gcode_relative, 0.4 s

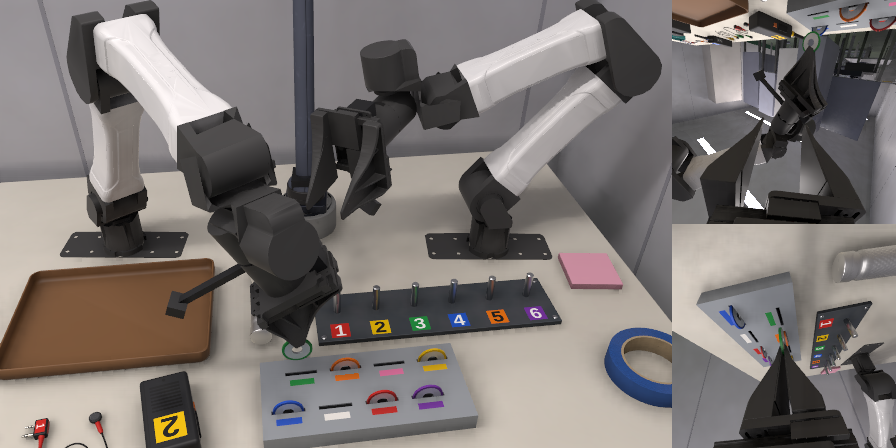R 355 7 86, -10 48 -87, -99 -15 2, 2. L 221 45 187, 84 -53 -12, 54 84 9, 51. Camera 878 66 627, -81 -2 -58, -2 100 -1

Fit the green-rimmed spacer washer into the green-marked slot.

T1 G91 G1 X-0.3 Y0.0 Z-5.8 A-1.0 B-0.1 C-0.1 S0.0
T2 G91 G1 X-0.7 Y0.1 Z0.7 A-0.2 B-0.1 C0.0 S50.5
